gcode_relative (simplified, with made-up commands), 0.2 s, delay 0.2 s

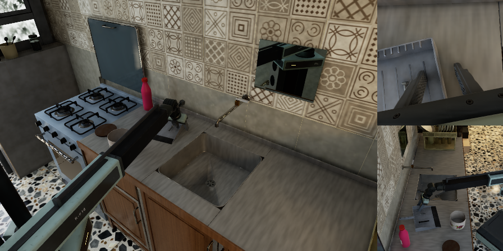R 556 875 901, 25 42 -87, 86 -50 0, 55. Camera 486 -444 1816, 7 82 -57, 99 -11 -4

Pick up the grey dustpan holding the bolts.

G91 G1 X0.3 Y0.0 Z0.9 A-0.1 B0.1 C0.0 S0.0
